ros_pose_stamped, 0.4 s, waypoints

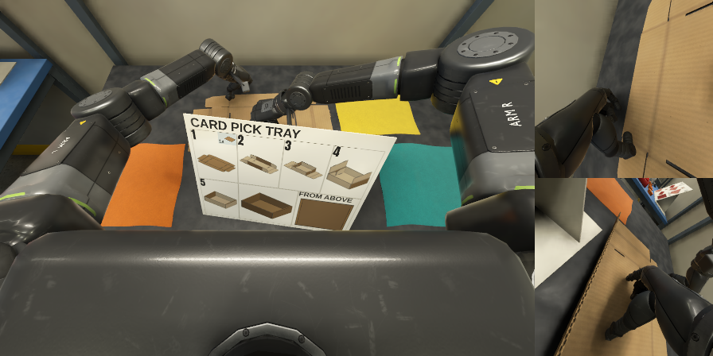R 478 12 16, 14 -2 -99, 14 99 0, 72, tips 15 -12 123, 16 106 124, 6 43 74, -10 41 66, -21 39 60. L 648 114 10, 6 26 -96, -76 64 13, 29, tips 16 -17 107, 16 -78 108, 6 -44 74, -10 -40 66, -22 -39 59. Base. Head 0 66. Camera 62 0 574, 39 0 -92, 0 -100 0
right_pose: {position: {x: 0.4781, y: 0.0125, z: 0.0161}, orientation: {x: 0.072, y: 0.995, z: -0.005, w: 0.070}}
right_gripper: {position: 0.0716}
right_thumb: {thumb_x: 0.0151, thumb_y: -0.0119, thumb_z: 0.1231}
right_index: {index_x: 0.0156, index_y: 0.1060, index_z: 0.1236}
right_middle: {middle_x: 0.0063, middle_y: 0.0434, middle_z: 0.0743}
right_ring: {ring_x: -0.0101, ring_y: 0.0406, ring_z: 0.0664}
right_little: {little_x: -0.0214, little_y: 0.0391, little_z: 0.0601}
left_pose: {position: {x: 0.6483, y: 0.1140, z: 0.0105}, orientation: {x: -0.410, y: 0.902, z: 0.107, w: 0.083}}
left_gripper: {position: 0.0289}
left_thumb: {thumb_x: 0.0162, thumb_y: -0.0167, thumb_z: 0.1067}
left_index: {index_x: 0.0161, index_y: -0.0776, index_z: 0.1078}
left_middle: {middle_x: 0.0063, middle_y: -0.0435, middle_z: 0.0741}
left_ring: {ring_x: -0.0097, ring_y: -0.0401, ring_z: 0.0660}
left_little: {little_x: -0.0216, little_y: -0.0392, little_z: 0.0593}
base: {forward: 0.0000, left: 0.0000, turn_left: 0.000}
head: {pan: 0.001, tilt: 1.152}

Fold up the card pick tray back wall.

right_pose: {position: {x: 0.4771, y: 0.0130, z: 0.0043}, orientation: {x: 0.072, y: 0.995, z: -0.005, w: 0.070}}
right_thumb: {thumb_x: 0.0151, thumb_y: -0.0118, thumb_z: 0.1233}
right_index: {index_x: 0.0156, index_y: 0.1060, index_z: 0.1238}
right_middle: {middle_x: 0.0063, middle_y: 0.0433, middle_z: 0.0736}
right_ring: {ring_x: -0.0104, ring_y: 0.0406, ring_z: 0.0661}
right_little: {little_x: -0.0211, little_y: 0.0392, little_z: 0.0602}
left_pose: {position: {x: 0.6477, y: 0.1142, z: 0.0108}, orientation: {x: -0.410, y: 0.902, z: 0.107, w: 0.083}}
left_gripper: {position: 0.0287}
left_thumb: {thumb_x: 0.0163, thumb_y: -0.0163, thumb_z: 0.1065}
left_index: {index_x: 0.0161, index_y: -0.0778, index_z: 0.1079}
left_middle: {middle_x: 0.0063, middle_y: -0.0437, middle_z: 0.0739}
left_ring: {ring_x: -0.0098, ring_y: -0.0402, ring_z: 0.0660}
left_little: {little_x: -0.0213, little_y: -0.0393, little_z: 0.0597}
base: {forward: 0.0000, left: 0.0001, turn_left: 0.000}
